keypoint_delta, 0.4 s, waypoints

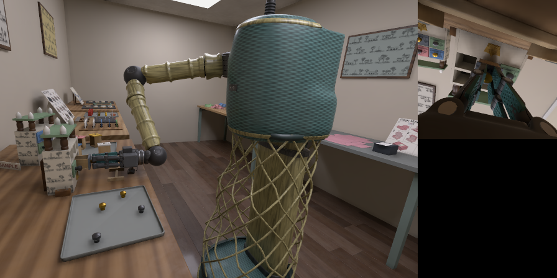R -417 318 798, -91 1 -41, 41 -1 -91, 14. Base. Camera 394, 2 25 97, 100 -6 0

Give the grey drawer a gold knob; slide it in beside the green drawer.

R464500485506500485495501511 B500500500
